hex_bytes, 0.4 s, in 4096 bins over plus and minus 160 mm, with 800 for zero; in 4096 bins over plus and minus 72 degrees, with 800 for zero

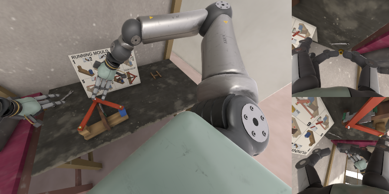R -249 355 378, -67 74 6, 16 22 -96, 47, tips 0 -34 129, 23 98 133, 0 31 131, -23 102 129. L -504 423 255, -21 84 50, -74 20 -65, 7, tips 0 15 129, 23 -78 145, 0 -10 130, -23 -79 145. Base. Camera 586, 0 79 62, 100 0 0

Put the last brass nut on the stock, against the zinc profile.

800800800800800800A008008008008008008008008008008008008006F374474784973C5C6FFF800800800800800800800800800800800800800800800
